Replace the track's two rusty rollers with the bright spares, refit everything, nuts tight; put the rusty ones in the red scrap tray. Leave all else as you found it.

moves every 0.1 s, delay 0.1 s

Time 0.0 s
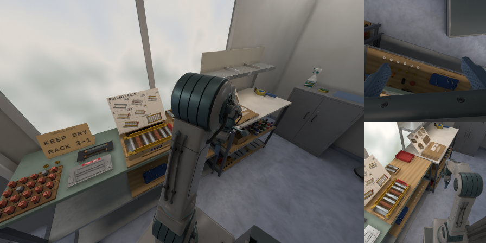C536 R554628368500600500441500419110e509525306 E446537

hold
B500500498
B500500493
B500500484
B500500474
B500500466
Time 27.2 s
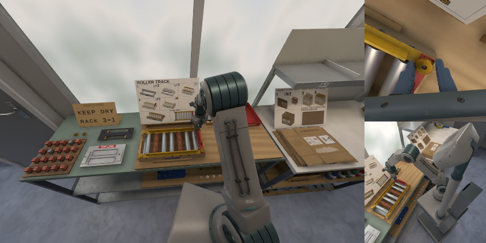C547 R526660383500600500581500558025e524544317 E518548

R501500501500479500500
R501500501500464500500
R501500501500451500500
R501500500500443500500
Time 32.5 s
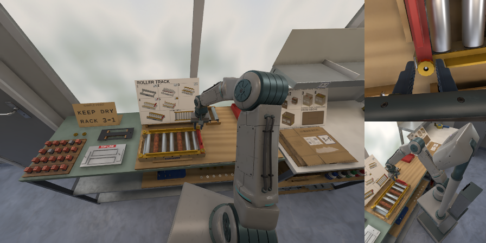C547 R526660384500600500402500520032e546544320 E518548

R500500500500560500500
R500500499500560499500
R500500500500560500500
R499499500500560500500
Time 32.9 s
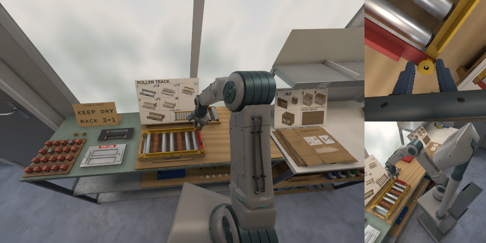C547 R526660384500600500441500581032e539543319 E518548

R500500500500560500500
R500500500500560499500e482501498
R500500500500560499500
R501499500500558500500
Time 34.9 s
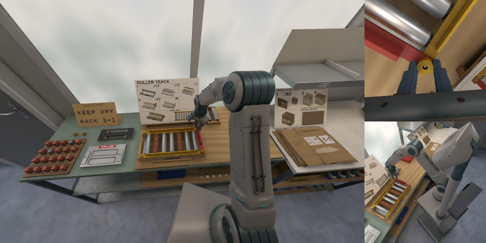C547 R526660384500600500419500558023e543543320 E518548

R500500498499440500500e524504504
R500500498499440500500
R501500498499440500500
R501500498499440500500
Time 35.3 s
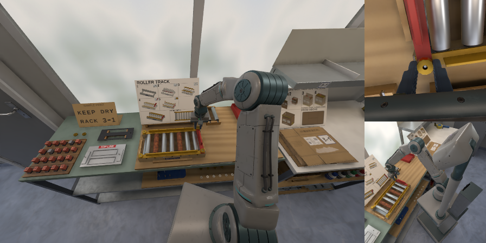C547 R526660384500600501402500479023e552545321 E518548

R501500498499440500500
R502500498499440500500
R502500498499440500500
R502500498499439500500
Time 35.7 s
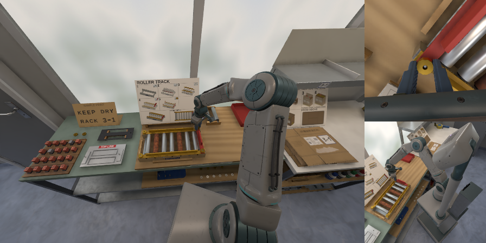C547 R526659384500600501441500419023e558547322 E518548

R502500498499439500500
R502500499500440500500
R502500499500440500500
R502500499500440500500e523515505
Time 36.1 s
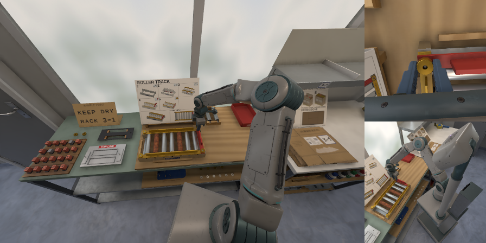C547 R526659384500600500521500402023e566550323 E518548

R502500499500440500500
R502500500500442500500
R502500500500450500500
R501500500500462500500
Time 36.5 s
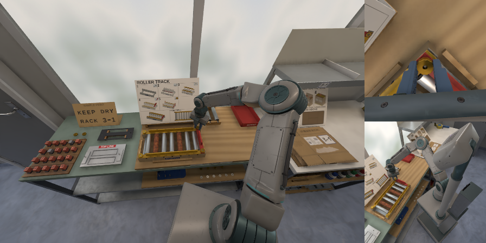C547 R526659383500600500586500449023e574556325 E518548

R501500500500479500500
R501500500500492500500
hold
hold
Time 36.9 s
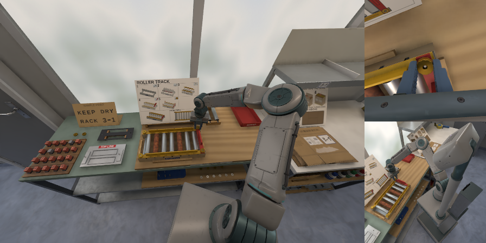C547 R526659384500600500598500483023e578558326 E518548

R500500500500502500510
R500500500500505500508
R500500500500516500500
R501500500500528500500
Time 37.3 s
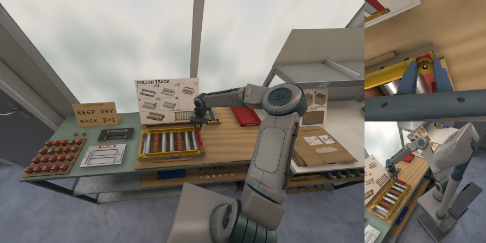C547 R526659384500600500598500478023e577558326 E518548

R501500500500543500500
R500500500500553500500e485489497
R499500500500559500500
R500500500500560500500
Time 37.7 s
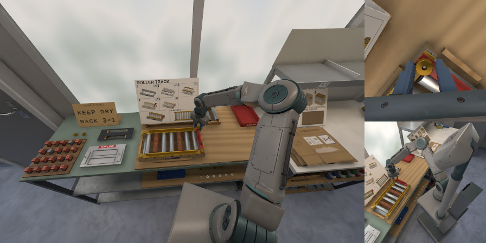C547 R526659384500600500567500426031e573554325 E518548

R500500500500560499500
R500500500500560499500
R500499500500560500500
R500499500500560500500
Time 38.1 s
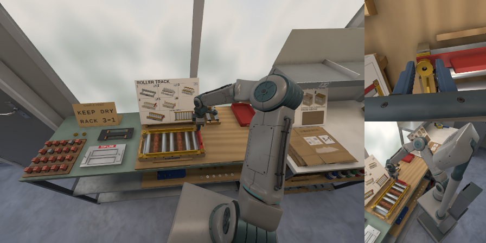C547 R526660384500600500490500401031e564549323 E518548

R501499500500560500500
R500500500500560500500
R500500500500560500500
R500500500500560500500e483495498
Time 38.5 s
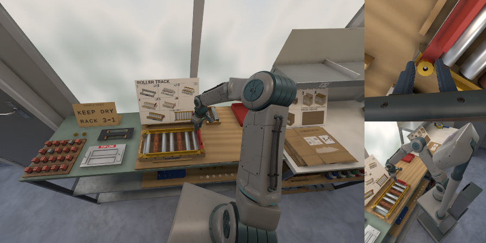C547 R526659384500600500414500449031e553545321 E518548

R501500500500560500500
R502500500500561500500
R501500500500560500500
R500499500500560500500
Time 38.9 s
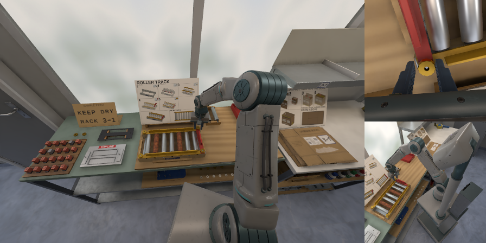C547 R526660384500600500405500530031e546544320 E518548

R500500500500560500500
R500500500500560500500
R500500500500560500500
R500499500500560500500
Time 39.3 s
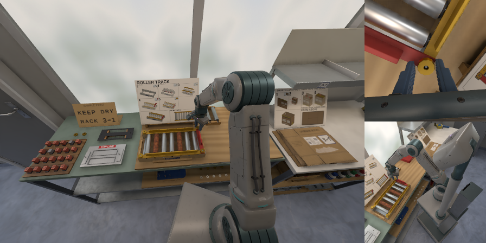C547 R526660384500600500459500591031e538543319 E518548

R500500500500560500500
R500500500500560499500
R500500500500560499500e482502497
R500499500500558500500
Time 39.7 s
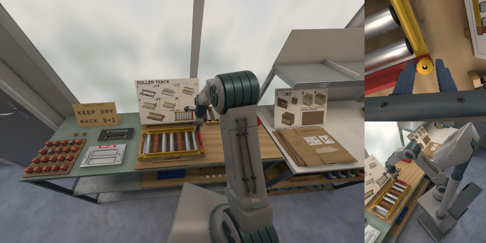C547 R526660384500600500530500595031e531543318 E518548

R501500499500549500500
R500500500500537500488
R499500500500520500500
R500500500500504500500
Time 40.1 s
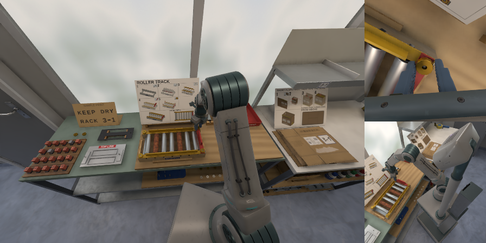C547 R526659384500600500581500558024e525544317 E518548

R501500500501486500500
R502500500500473500500
R502500500500458500500
R501500500500447500500
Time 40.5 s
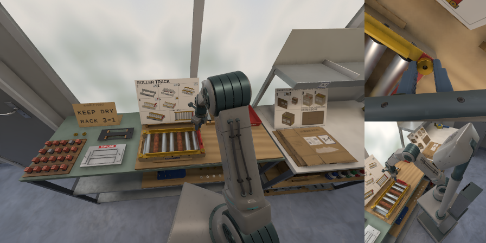C547 R526659384500600500565500576024e527543317 E518548

R501500500500440500500
R501500500500439500500
R500500500500440500500
R500500499500440500500
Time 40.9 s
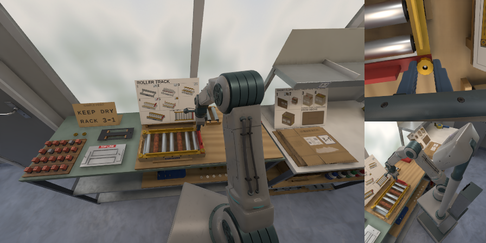C547 R526659384500600500479500598023e536543318 E518548

R500500499500440500500
R501500499499440500500
R501500499499440500500
R501500498499439500500
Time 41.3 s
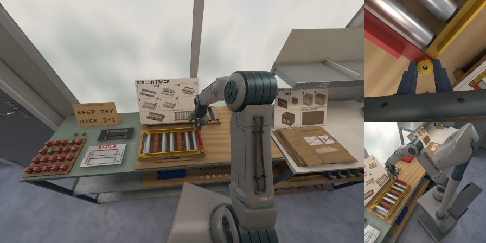C547 R526659384500600500414500550023e543543319 E518548

R500500498499439500500e524504504
R501500498499440500500
R501500498499440500500
R501500498499440500500
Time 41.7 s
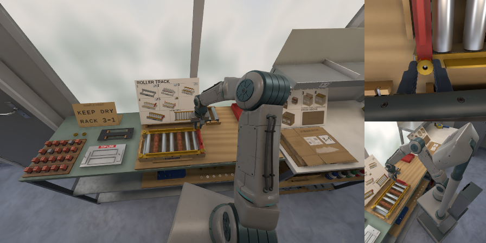C547 R526659384500600500405500469023e552545321 E518548

R502500498499440500500
R502500498499440500500
R502500498499440500500
R502500498500440500500
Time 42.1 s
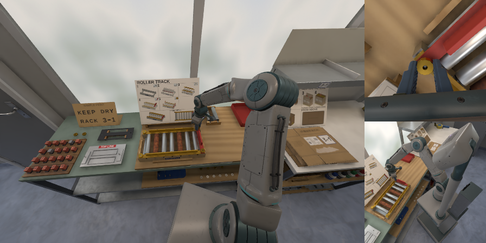C547 R526659384500600500450500414023e558547322 E518548

R502500498500440500500
R502500499499440500500
R502500499499440500500
R502500499500440500500e524515505
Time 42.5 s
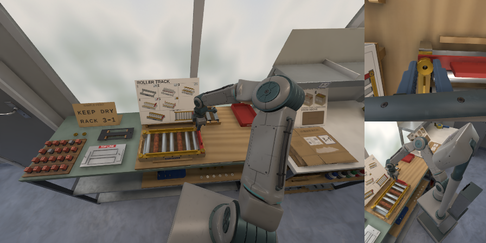C547 R526659384500600500540500408023e568551324 E518548

R502500499500439500500
R502500500500441500500
R501500500500450500500
R501500500500463500500
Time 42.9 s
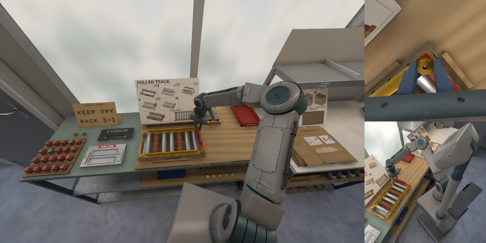C547 R526659384500600500593500464023e576557326 E518548

R501499500500479500500
R500498500
R500498500500498500500
hold
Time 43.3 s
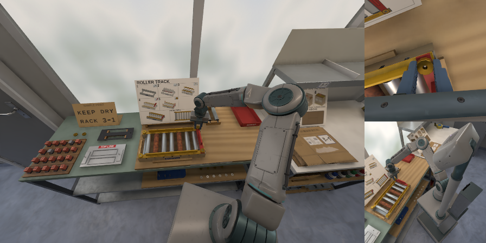C547 R526658384500600500598500482023e578558326 E518548

hold
hold
R500490500
R504481500500502500500
R518478502500507500500
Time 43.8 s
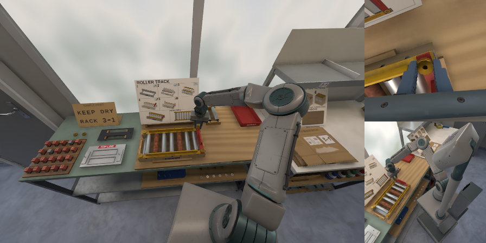C547 R526655384500600500598500482023e578556324 E518548

R536482505500515500500
R553489507500529500500
R562495508500542500500
R566500508500550500500e517495485
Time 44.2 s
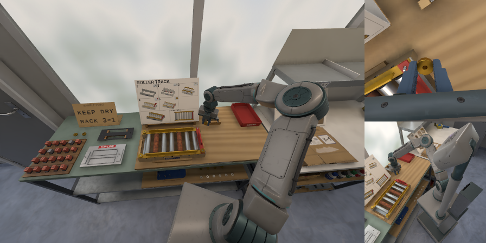C547 R545650386500600500585500448023e584552317 E518548

R567501509500554500500
R568501509500555499500
R565504509500555499500
R555519507500555499500
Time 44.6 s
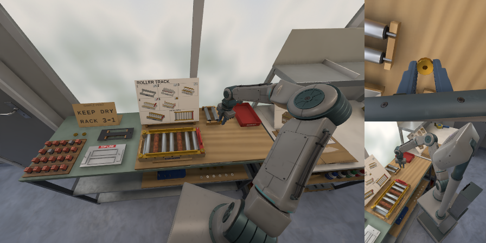C547 R568650389500600500535500406023e588551314 E518548

R542536505500554500500
R523545503500549500500
R509542502500540499500
R500534500500526499500
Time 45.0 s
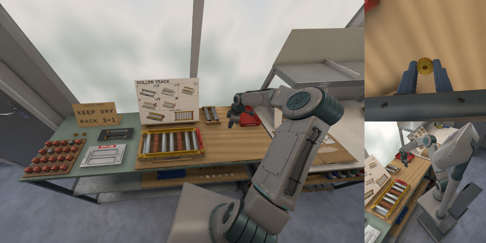C547 R583666391500600500459500409023e588557319 E518548

R499526499500514500500
R499518499
R500513500
R500507500
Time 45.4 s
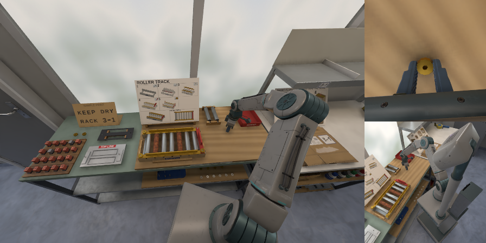C547 R583675391500600500448500414023e588561323 E518548

hold
hold
R501501500500500500510
hold
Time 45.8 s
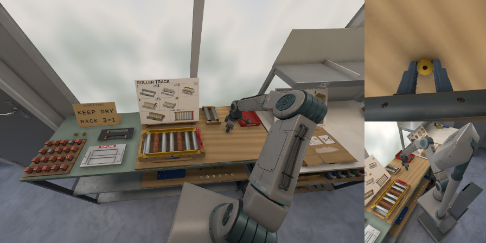C547 R583675391500600500448500414033e588561323 E518548

R500501500
hold
R499494500
R500484500
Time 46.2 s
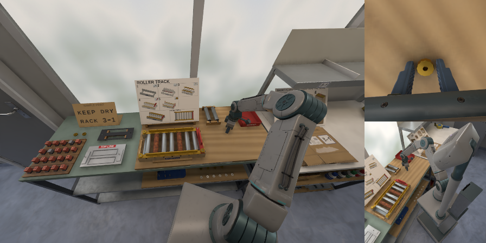C547 R583675391500600500448500414033e588562323 E518548

R500469500500503500500
R500455500500507500500e496478484
R494446495500514500500e490470479
R483445485500521500500e482462474
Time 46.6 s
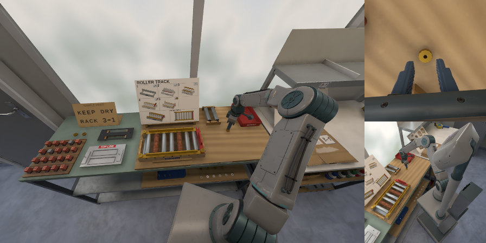C547 R582659390500600500440500420033e586553316 E518548

R469457471500529500500
R456477460499537500500
R450493453499545500500
R447499451499552500500
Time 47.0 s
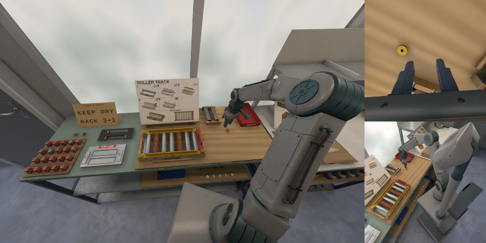C547 R567648376500600500410500457033e572537306 E518548

R447500450500554500500
R447500450500553500500
R449500452500547500500
R451500453499540501500
